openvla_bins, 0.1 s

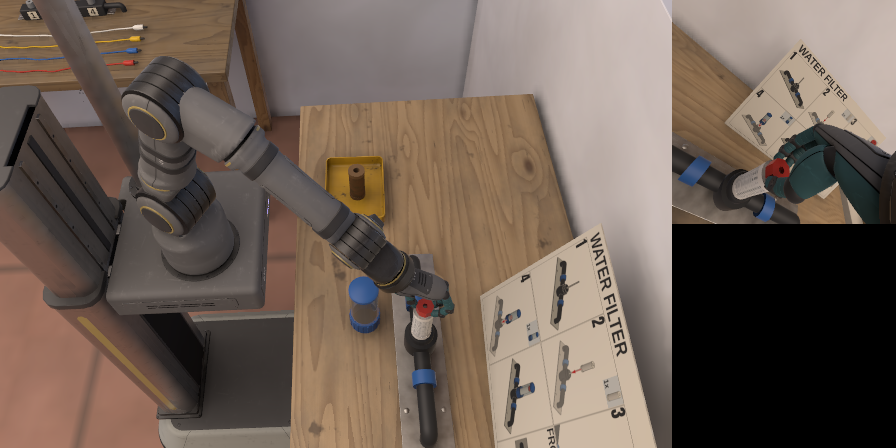R 146 133 957, 5 55 83, 98 15 -16, 19, tips 13 24 104, 19 55 105, 3 56 105. Base. Camera 1053, -6 -55 -83

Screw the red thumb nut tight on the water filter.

128 128 128 129 139 144 15 128 128 128 128 128 128 128 128 128 128 128 128
